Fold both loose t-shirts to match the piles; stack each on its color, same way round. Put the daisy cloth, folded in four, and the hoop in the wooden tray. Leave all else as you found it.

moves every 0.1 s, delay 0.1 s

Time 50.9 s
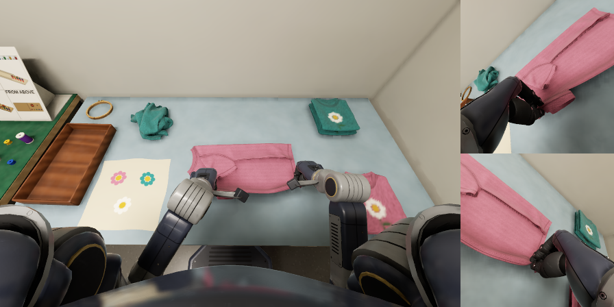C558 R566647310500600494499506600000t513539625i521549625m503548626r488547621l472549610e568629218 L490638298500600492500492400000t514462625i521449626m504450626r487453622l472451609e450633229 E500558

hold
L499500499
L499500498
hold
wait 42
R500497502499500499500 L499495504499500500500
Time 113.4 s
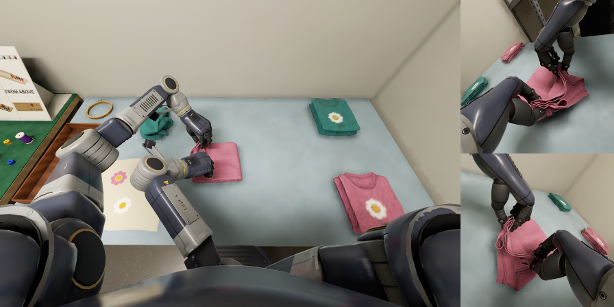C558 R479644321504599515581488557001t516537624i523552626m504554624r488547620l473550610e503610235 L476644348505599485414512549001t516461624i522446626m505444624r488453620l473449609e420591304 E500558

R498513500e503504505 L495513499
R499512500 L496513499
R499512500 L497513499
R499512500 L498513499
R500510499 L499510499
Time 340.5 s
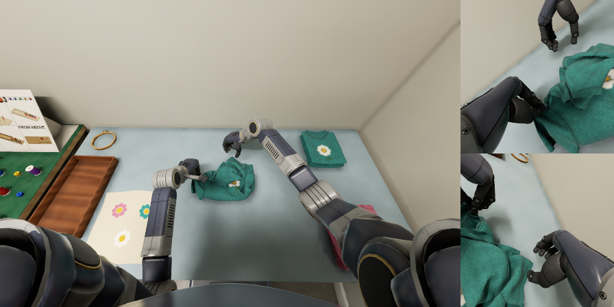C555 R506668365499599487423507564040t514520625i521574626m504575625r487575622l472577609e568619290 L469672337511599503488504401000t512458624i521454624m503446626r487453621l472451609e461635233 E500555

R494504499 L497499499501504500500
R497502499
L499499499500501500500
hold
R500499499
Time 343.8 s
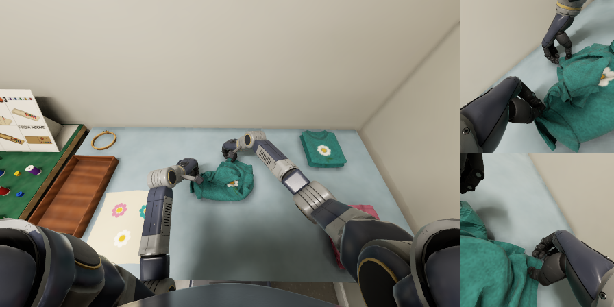C555 R504683368496599490429504570022t515528624i521563625m504567625r487564622l473567609e565620290 L468671338512599503483505402000t512458624i521454624m503446626r487453621l472451609e460635234 E500555

R503502496t500504500i500494500r500494500l500496500
R503502496t500504500i500494500m500497501r500494500l500496500
R503502496t500504500i500494500m500496500r500494500l500496500
R503502496t500504500i500494499m500496500r500494499l500496500
R503502496t500504500i500494499m500496500r500494499l500496500
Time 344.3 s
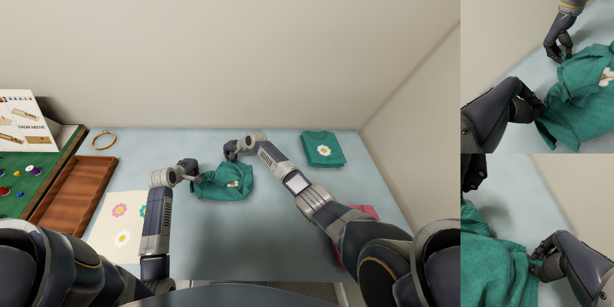C555 R505683367496599490429505570010t515533624i521555626m504562625r487555622l472561609e565621289 L468671338512599503483505402000t512458624i521454624m503446626r487453621l472451609e460635234 E500555

Rt500504500i500495499m500497501r501494500l500496500
R502502496t499505500i500496499m500497501l500495500
R502502496t499505500i500496499m500496501l500495500
Rt500506500m500496500l500495500
Rt500507499m500495500l501495500
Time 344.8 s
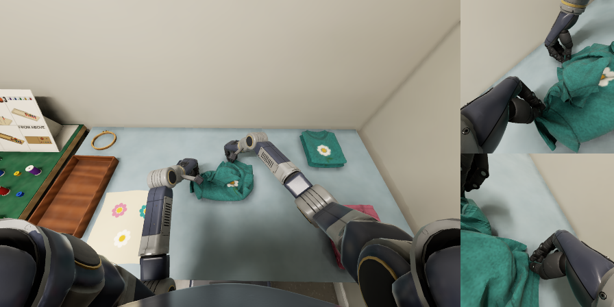C555 R506683366496599490429505570001t515537625i522551626m504556625r488547622l472553609e566621288 L468671338512599503483505402000t512458624i521454624m503446626r487453621l472451609e460635234 E500555

Rt500506499i499497499m500495500
Rt500503499m500495500
Rm500494500
Rt501516495i499491497m500497498
Rt503529488i498485493m500495496
Rt505538481i498480490m500492494
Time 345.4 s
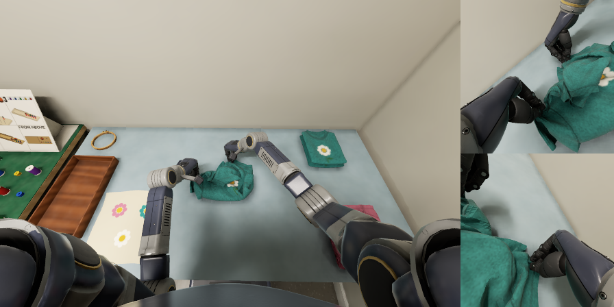C555 R506682366496599490429505570000t515537626i521551626m504550626r488547622l473548609e566621288 L468671338512599503483505402000t512458624i521454624m503446626r487453621l472451609e460635234 E500555

Rt505537482i499479490m501491495
hold
hold
hold
R501497497500501501500 L500496499
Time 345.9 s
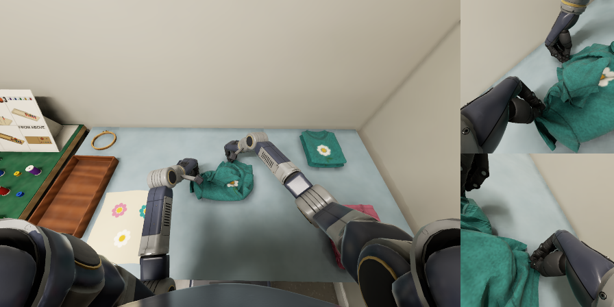C555 R506683366496599489429505570000t515541625i522551626m505551625r488547622l473548609e566621288 L467671338511599503483505402000t512458624i521454624m503446626r487453621l472451609e460635235 E500555

R501492497500502501500 L499492500
R502486498501502501500 L498488501501500500500
R502482498501503501500 L498485501502500500500
R504479496501503501500 L498482501502500500500
R505477496502504501500i497480491 L498480502502500500500
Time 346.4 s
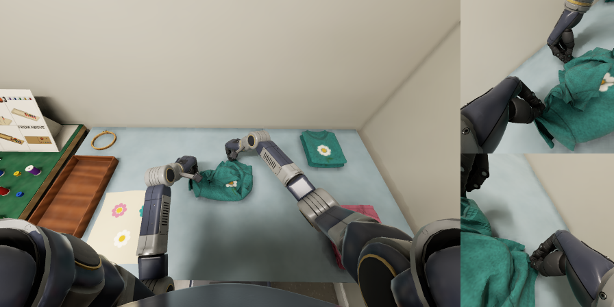C555 R507678365495599490432503573000t515541625i522551626m505552626r488547622l473548609e568622285 L467667338511599505483507402000t512458624i521454624m503446626r487453621l472451609e459635235 E500555

R507475496502504502500t503527488i498484493m500492496 L498478502502501500500
R509474496503505502500t502519492i498489495m499494497 L498475503503501499500
R513473495504507502500t503519493 L497472504504500499500
R518473493504508503500t504523491i501487495m500493497 L496470504504500499500
R523472493504508503500t504525489i499484493m501492496 L497468505505500499500
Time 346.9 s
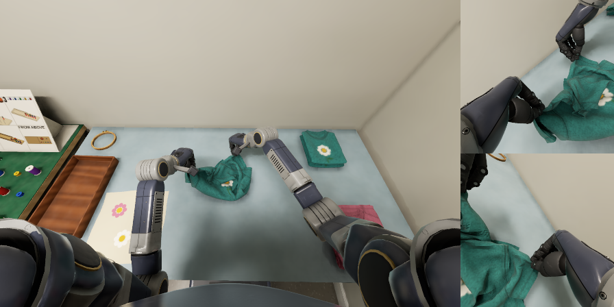C555 R511664363491599496439497579000t514541625i520551626m503552626r488547622l473548609e571626279 L466654340512599510483512402000t512458624i521454624m503446626r487453621l472451609e454636238 E500555

R527473493504508503500t504528487i498483493 L497468505505500499500
R529473492504508503500t504531485i495483492m502490495 L497468505504500499500e476498516
R529473492504508503500t505533483i495483492 L498468505504500499500e474497517
R528473492505508503500i497482491 L497468504504500499500
R527473492505508502500 L498468503505500499500
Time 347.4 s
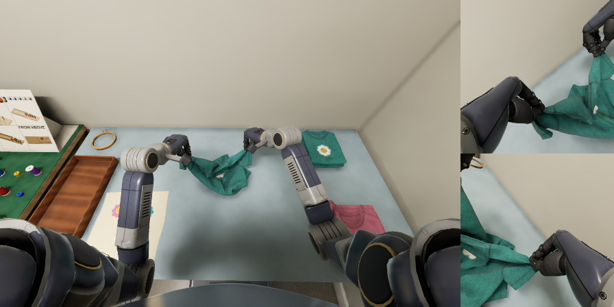C555 R525649360485599507452487587000t514543624i523548625m505552626r488547622l473548609e573630268 L464637344514597518483520403000t512458624i521454624m503446626r487453621l472451609e443635246 E500555

R525471493505507502500 L498467503505500499500
R522472494504506502500e505501494 L499469503504500499500
R513483495502503501500t505529485i498483492 L499481502503500500500
R504494498t504526488i498484493m500491496
Rt503518493i499489496m499493497
